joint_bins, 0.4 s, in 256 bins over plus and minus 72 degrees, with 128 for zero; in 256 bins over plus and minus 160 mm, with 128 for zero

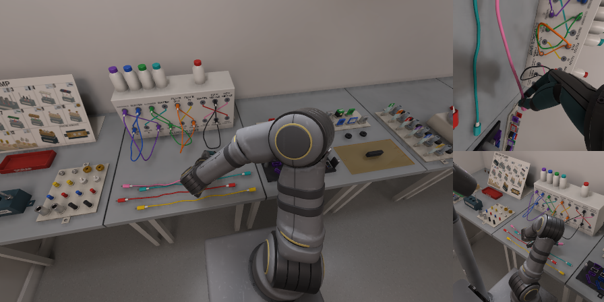R joints 18 30 60 133 73 -72 -105, 439 96 96, 29 -73 -62, 93 36 0, 0, tips 13 29 106, 14 44 106, 6 37 56. Torso joints 568. Base. Head -10 51. Camera 15 146 675, 62 -11 -78, -17 -98 0

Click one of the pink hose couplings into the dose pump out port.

152 85 143 140 118 171 129 2 128 128 128 128 128 128 128 128 128 128 128 128 128 128 128
